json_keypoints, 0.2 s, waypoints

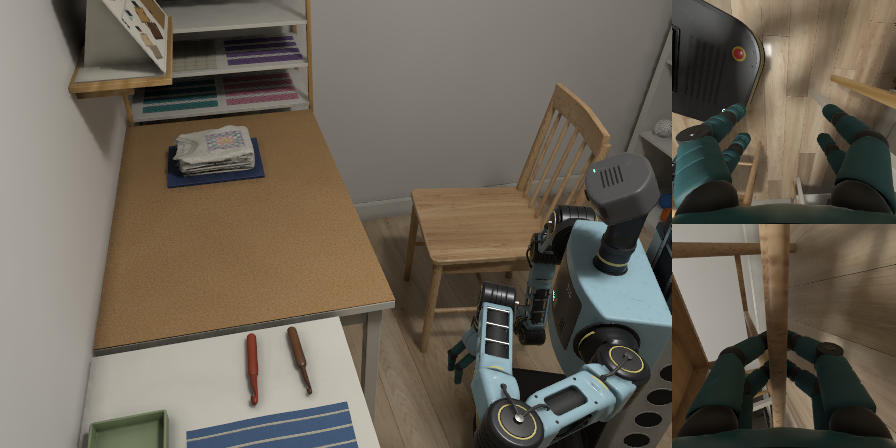R 112 -530 190, 25 -89 -38, -10 37 -92, 0, tips 18 -10 133, 19 -1 129, -19 -1 128, -19 -10 132. L 296 110 603, 6 1 -100, 91 41 6, 79, tips 19 48 131, 19 -48 131, -19 -47 131, -19 47 131. Base. Camera 469 975 1640, 13 -79 -60, -99 -17 0
{"right": {"points": [82.3, -423.0, 235.6, 113.4, -533.5, 199.1, 111.4, -526.2, 180.6], "thumb": [18.1, -9.6, 132.5], "index": [18.6, -0.9, 129.0], "middle": [-18.6, -0.5, 127.8], "ring": [-18.6, -9.9, 132.4]}, "left": {"points": [289.7, 108.1, 723.2, 341.5, 130.1, 606.1, 251.1, 89.4, 600.6], "thumb": [18.7, 47.9, 131.2], "index": [18.6, -47.6, 131.1], "middle": [-18.6, -47.3, 131.4], "ring": [-18.6, 47.5, 131.4]}, "base": [0.0, 0.0, 0.000]}

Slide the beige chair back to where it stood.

{"right": {"points": [76.1, -411.5, 232.7, 109.5, -521.3, 196.1, 107.2, -513.9, 177.4], "thumb": [18.3, 21.3, 114.0], "index": [18.6, -31.4, 104.5], "middle": [-18.6, -27.1, 104.9], "ring": [-18.6, 28.2, 104.4]}, "left": {"points": [290.9, 108.2, 722.5, 342.1, 129.9, 605.1, 251.2, 89.1, 600.2], "thumb": [18.7, 47.2, 131.1], "index": [18.6, -47.9, 131.1], "middle": [-18.6, -46.8, 131.3], "ring": [-18.6, 46.9, 131.4]}, "base": [-15.2, 40.2, 0.000]}
